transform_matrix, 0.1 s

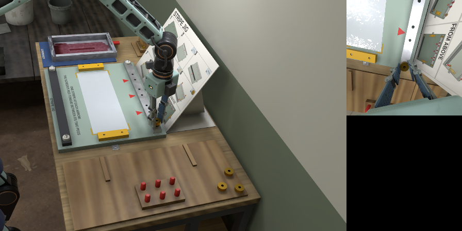R 620 -42 65, -1 0 -100, 88 47 -1, 27. Base. Camera 240 -1023 943, 32 71 -63, 94 -32 12
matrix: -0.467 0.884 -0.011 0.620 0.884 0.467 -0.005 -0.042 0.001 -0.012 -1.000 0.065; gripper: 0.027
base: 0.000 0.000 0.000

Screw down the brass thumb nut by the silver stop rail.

matrix: 0.003 1.000 -0.016 0.621 1.000 -0.004 -0.018 -0.046 -0.018 -0.016 -1.000 0.064; gripper: 0.000
